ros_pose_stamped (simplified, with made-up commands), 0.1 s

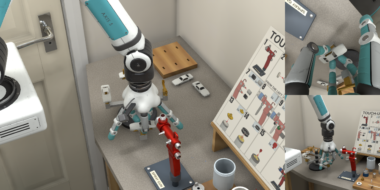R 425 -101 82, 2 5 -100, 27 96 5, 29, tips 0 -22 147, 93 -30 144, 13 19 146, -13 18 146, -100 -33 140. Base. Camera 68 -989 1030, 28 70 -66, 91 -41 -4
pose: {position: {x: 0.4254, y: -0.1009, z: 0.0817}, orientation: {x: 0.135, y: 0.991, z: 0.025, w: 0.009}}
gripper: {position: 0.0289}
thumb: {thumb_x: 0.0000, thumb_y: -0.0221, thumb_z: 0.1468}
index: {index_x: 0.0933, index_y: -0.0303, index_z: 0.1438}
middle: {middle_x: 0.0129, middle_y: 0.0186, middle_z: 0.1458}
ring: {ring_x: -0.0131, ring_y: 0.0185, ring_z: 0.1461}
little: {little_x: -0.0995, little_y: -0.0326, little_z: 0.1402}
base: {forward: 0.0000, left: 0.0000, turn_left: 0.000}

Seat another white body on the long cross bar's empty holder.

pose: {position: {x: 0.4250, y: -0.1008, z: 0.0824}, orientation: {x: 0.132, y: 0.991, z: 0.033, w: 0.011}}
gripper: {position: 0.0308}
thumb: {thumb_x: 0.0000, thumb_y: -0.0227, thumb_z: 0.1458}
index: {index_x: 0.0932, index_y: -0.0302, index_z: 0.1439}
middle: {middle_x: 0.0133, middle_y: 0.0187, middle_z: 0.1456}
ring: {ring_x: -0.0136, ring_y: 0.0187, ring_z: 0.1459}
little: {little_x: -0.0994, little_y: -0.0325, little_z: 0.1406}
base: {forward: 0.0000, left: -0.0001, turn_left: 0.000}
